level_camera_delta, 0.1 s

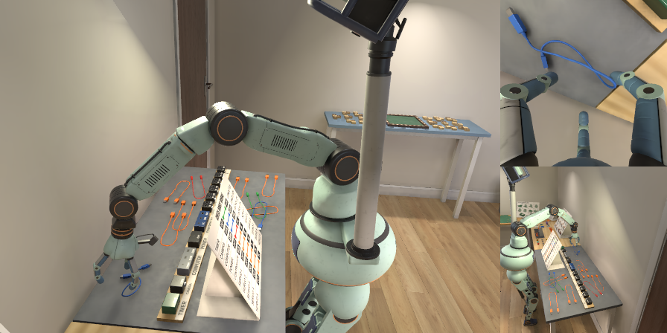R -353 759 867, -13 99 -3, -9 -4 -100, 88, tips 0 -51 147, 45 26 147, -45 26 146. Base. Camera 843, 2 41 91, 100 -4 0

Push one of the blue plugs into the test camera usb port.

R503505497496500495501t500500500i500500500m500500501 B500500500
